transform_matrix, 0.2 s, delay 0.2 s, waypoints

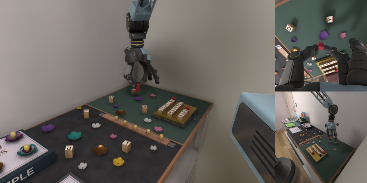R 731 432 104, 6 -8 -100, 61 -78 10, 14, tips 0 -20 175, 30 96 176, 0 17 177, -30 96 176. Base. Camera -102 374 394, 93 6 -37, 9 -99 6
matrix: 0.786 0.615 0.060 0.731 0.618 -0.782 -0.077 0.432 0.000 0.098 -0.995 0.104; gripper: 0.014; thumb: 0.000 -0.020 0.175; index: 0.030 0.096 0.176; middle: 0.000 0.017 0.177; ring: -0.030 0.096 0.176
base: 0.000 0.000 0.000

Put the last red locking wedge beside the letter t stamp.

matrix: 0.210 0.970 0.127 0.722 0.978 -0.207 -0.035 0.358 -0.008 0.131 -0.991 0.112; gripper: 0.000; thumb: 0.000 -0.002 0.167; middle: 0.000 -0.010 0.164; ring: -0.030 0.094 0.177
